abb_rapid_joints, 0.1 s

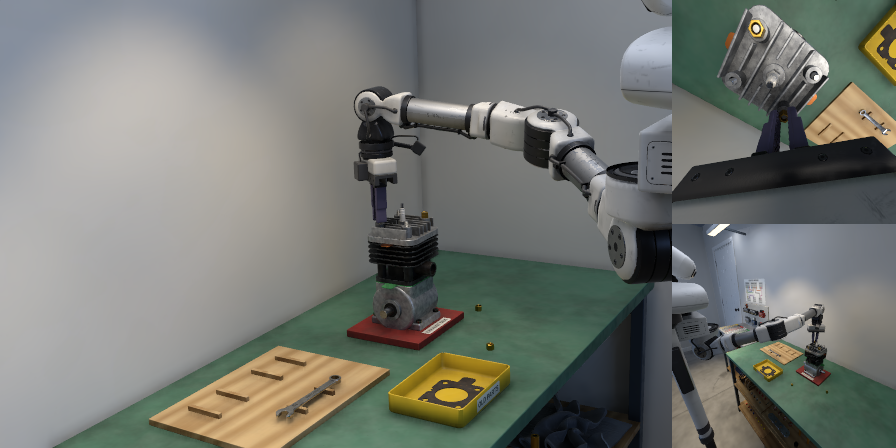R joints 52 106 -92 56 -75 97 137, 839 -254 251, 0 0 -100, -74 67 0, 12. Torso joints 661. Base. Camera -60 1241 680, 54 -80 -25, -84 -55 -6
MoveAbsJ [51.9,106.3,-92.4,56.4,-75.2,97.0,137.2], vmax, fine, tool0;
g_MoveTo 12.0;
Set_torso [661.3];
Set_base [0.0,0.0,0.0];

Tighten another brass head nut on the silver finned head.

MoveAbsJ [52.0,106.8,-93.1,56.7,-74.4,96.6,149.4], vmax, fine, tool0;
g_MoveTo 27.5;
Set_base [0.1,0.0,0.0];
